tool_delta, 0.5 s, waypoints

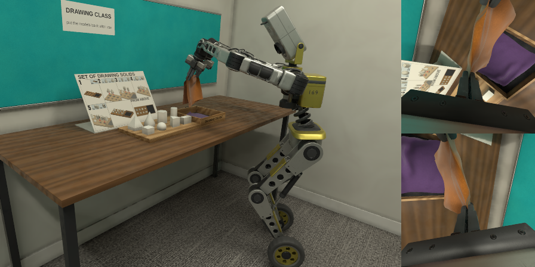R -12 186 1764, -40 90 19, -84 -44 31, 3. L -60 192 1641, -41 89 18, 84 45 -30, 2. Base. Camera 437, 2 31 95, 100 -5 0

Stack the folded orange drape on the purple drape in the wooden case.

R522530545462484530502 L485434558538517529498
